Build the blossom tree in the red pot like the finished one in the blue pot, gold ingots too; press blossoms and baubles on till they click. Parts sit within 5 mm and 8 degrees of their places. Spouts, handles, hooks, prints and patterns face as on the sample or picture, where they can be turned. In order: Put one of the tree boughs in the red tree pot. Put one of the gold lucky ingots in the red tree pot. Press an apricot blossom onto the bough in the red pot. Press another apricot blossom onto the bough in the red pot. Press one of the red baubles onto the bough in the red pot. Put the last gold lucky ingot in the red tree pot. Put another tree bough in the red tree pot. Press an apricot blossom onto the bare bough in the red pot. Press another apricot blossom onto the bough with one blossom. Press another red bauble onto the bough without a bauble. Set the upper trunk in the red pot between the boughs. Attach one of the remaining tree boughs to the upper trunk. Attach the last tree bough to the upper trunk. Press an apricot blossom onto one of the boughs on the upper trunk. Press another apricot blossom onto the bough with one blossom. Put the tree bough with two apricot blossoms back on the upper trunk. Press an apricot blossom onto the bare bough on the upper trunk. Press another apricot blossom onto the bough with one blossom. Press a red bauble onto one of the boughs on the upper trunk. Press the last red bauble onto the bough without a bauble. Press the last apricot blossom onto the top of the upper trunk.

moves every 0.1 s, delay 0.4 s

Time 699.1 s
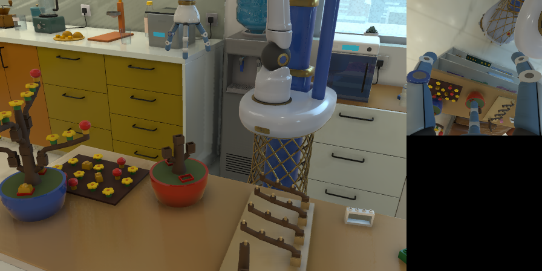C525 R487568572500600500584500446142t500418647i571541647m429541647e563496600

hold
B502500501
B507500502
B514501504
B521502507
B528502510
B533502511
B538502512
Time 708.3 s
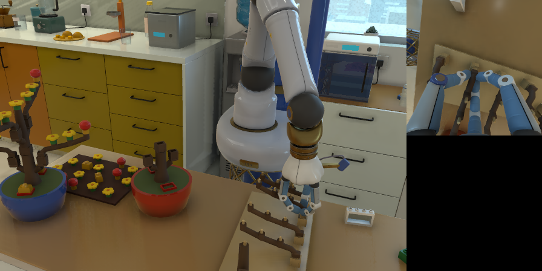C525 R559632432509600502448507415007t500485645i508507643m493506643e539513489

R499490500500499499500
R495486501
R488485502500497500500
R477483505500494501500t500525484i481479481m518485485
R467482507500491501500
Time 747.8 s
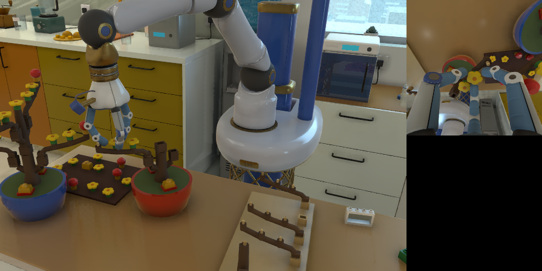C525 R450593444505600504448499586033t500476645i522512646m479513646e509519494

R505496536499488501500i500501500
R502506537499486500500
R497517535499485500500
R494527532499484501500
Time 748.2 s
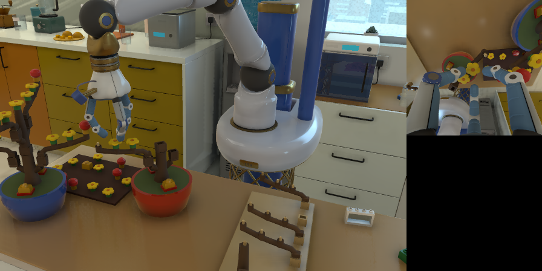C525 R450588448504600504445499583037t500473646i523513646m477514647e510516498

R491533529499483501500
R489536527500483501500
R488537526500483501500
R487539524499483501500
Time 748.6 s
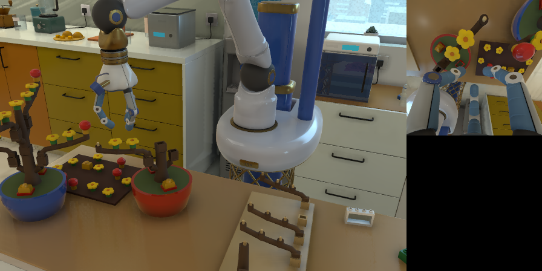C525 R451591464503600502429500571038t500473647i523514647m477514647e514508508

R486540521499484501500
R487539517500485501500
R489534513500487501500
R491527509500491501500
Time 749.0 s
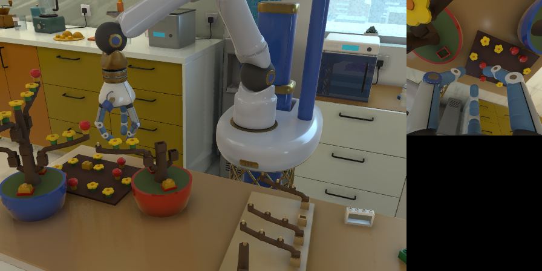C525 R446606476501600502414500550038t500473647i523514647m477514647e510509510

R494520505500495501500
R498514502500498500500
R500507501
hold
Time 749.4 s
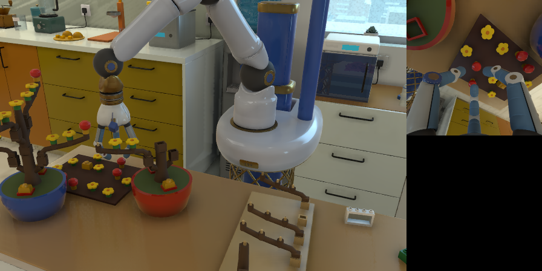C525 R441623483500600501404500529038t500473647i523514647m477514647e502514510

R500500500
hold
hold
hold
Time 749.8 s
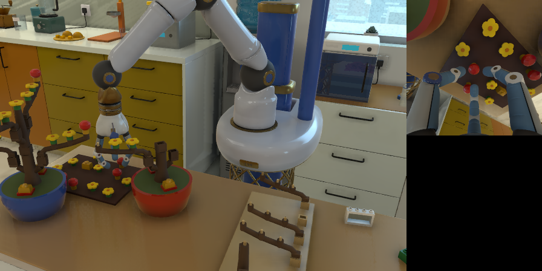C525 R439629485500600501403500525038t500473647i523514647m477514647e498517509

R500505500t500502499i498499499m502499499
R501511500t500506498i494496498m506496498
R501515500t500502500i498499500m502499500
R500515500499499500500t500504499i494496498m506497498
R500512500t500498501i502501501m498501501
R500507500
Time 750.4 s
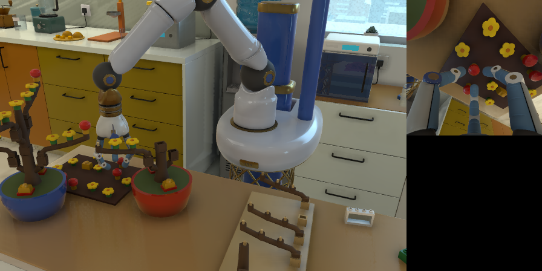C525 R439631485500600501403500525036t500474646i522513646m478513646e498517509

R500503500
hold
hold
hold
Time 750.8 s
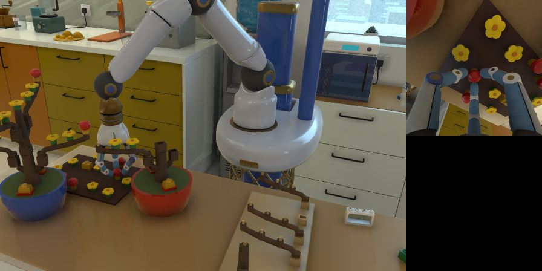C525 R439637485500600500403500524029t500477646i519511645m481511645e496519508

Rt500505500i496498500m504498500
hold
Ri496498500m504498500
Rt500505500i496498500m504498500
Rt500501500i500499500m500499500
Rt500510496i488493494m512493494
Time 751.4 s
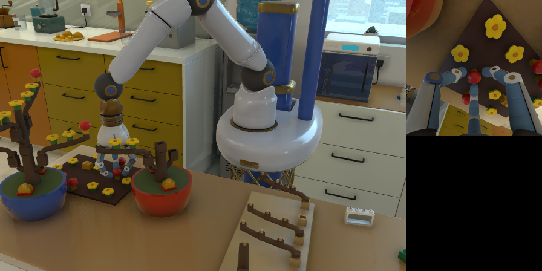C525 R439637485500600500403500524032t500476646i521512646m479512646e495520508

Rt500518490i477487485m523486485
Rt500521488i474485482m526485482
Rt500519489i477486484m524486484
Rt500518490i478486485
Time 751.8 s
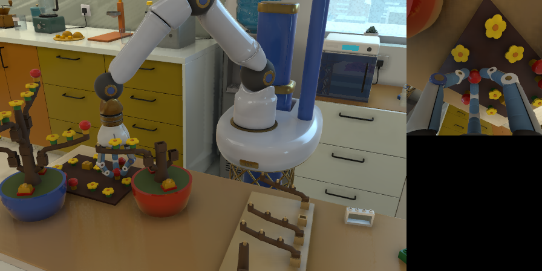C525 R439637485500600500403500524023t500481647i517510647m483510647e495520508

Ri477486485
Rt500519490i476486484
R500497500
R500493500
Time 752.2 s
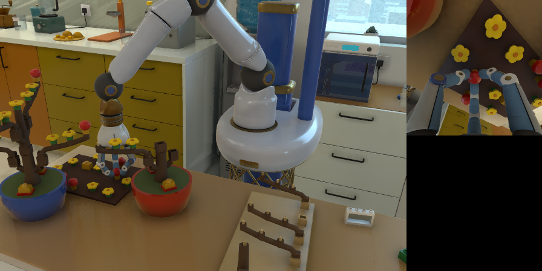C525 R439637485500600500403500524019t500483645i515509645m485509645e495520508

R501485499
R502475498
R505465494501501500500
R508457489
R512454484500500499500
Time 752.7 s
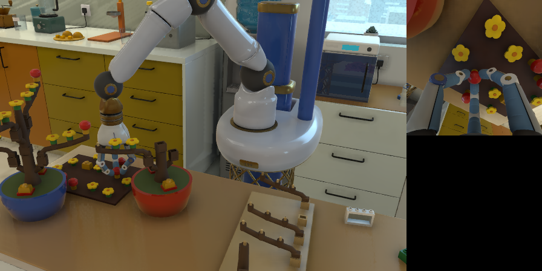C525 R439636485500600500403500524019t500483645i515509645m485509645e496519508

R514454483500500498500
R513454482
R511453480501500499500
R507455477501500499500
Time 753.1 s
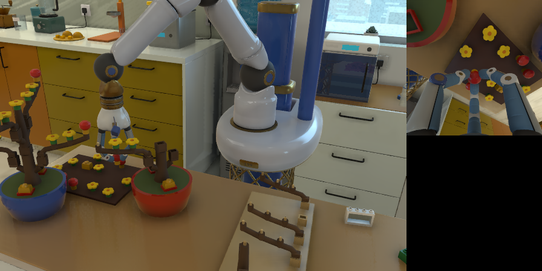C525 R441622482500600501403500525019t500483645i515509645m485509645e503513510

R502457473501501498500
R497462466
R493470460
R489480456500500499500
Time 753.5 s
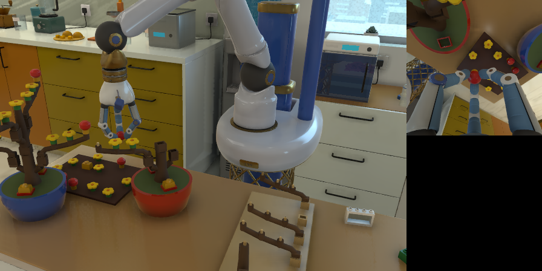C525 R447601474501600501403501525019t500483645i515509645m485509645e511508512

R487490456500500498500i477486485
R487496460
R489500467
R492503479
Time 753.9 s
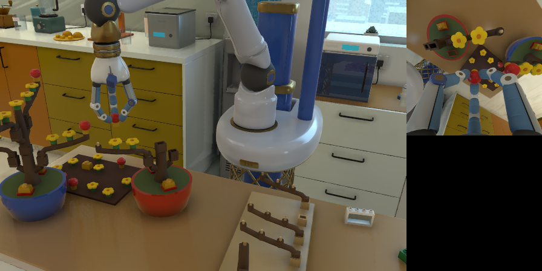C525 R447584460502600502403502526019t500483645i515509645m485509645e510511507

R496506489
R498506497
hold
R500501500
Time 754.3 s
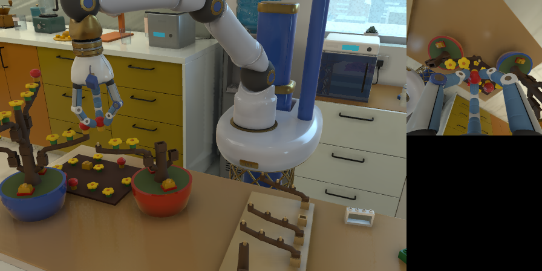C525 R442581443504600503403503526019t500483645i515509645m485509645e501524495

hold
hold
hold
R499504499501500499500
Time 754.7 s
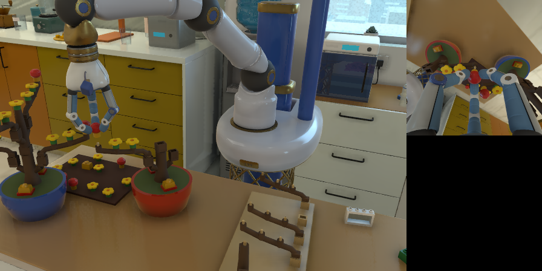C525 R441583440504600503403503526019t500483645i515509645m485509645e499527493

R499509498
R500509498
R501506500501500500500
R500506501
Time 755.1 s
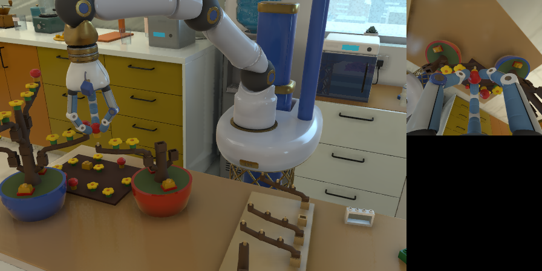C525 R441583440504600503403503526019t500483645i515509645m485509645e499527493

R500507500
R500507500
R501507500
R500507500
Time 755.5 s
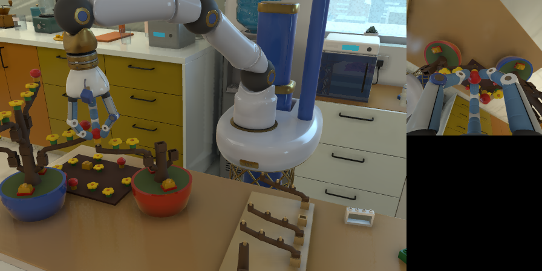C525 R441587440505600504404504526019t500483645i515509645m485509645e498529492

R501507500
hold
hold
R500502500i477485485m524485484
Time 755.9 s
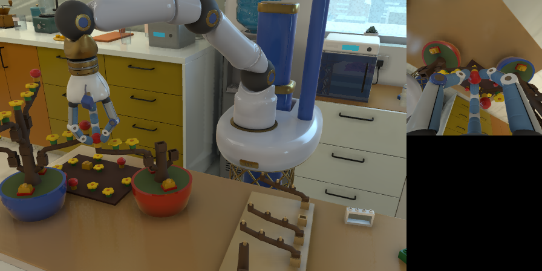C525 R441590440505600504404504526019t500483645i515509645m485509645e499529491

R499499500
R499499500
R499499500
hold
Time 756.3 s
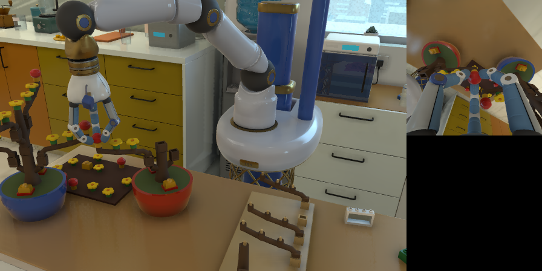C525 R441589440505600504403504526019t500483645i515509645m485510645e499528492

hold
Rt500510495i488492493m513492493
Rt500500499i499500500m501500500
Rt500499500i501500500m499500500
Rt500499500i501501500m499501500
Rt500499500i501501500m499501500
Rt500498500i502501500m498501500
Rt500497500i503502500m498502500
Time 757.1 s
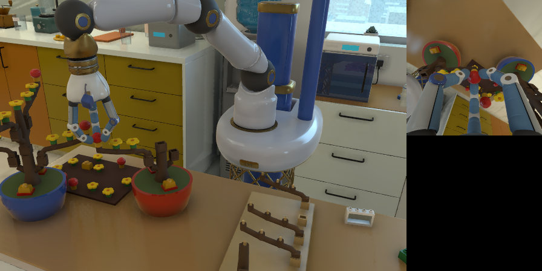C525 R441589440505600504404504526021t500481646i516509646m484509646e499529492

Ri502501500
hold
Rt500498500i502501500m498501500
Ri502501501
Rt500498501
R500497500m499500501
R500493500i501500500
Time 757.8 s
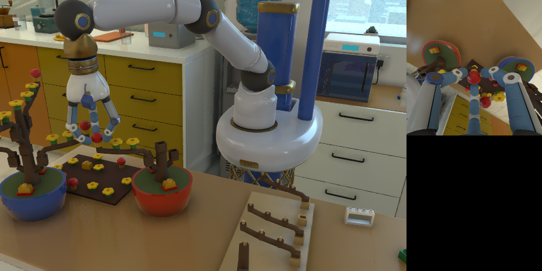C525 R441589440505600504404504526031t500476646i520512646m480512646e499529492

R499488502500499500500
R497485505500498500500m499500500
R493483513499496500500
R489482524499494500500
R486483534500491500500
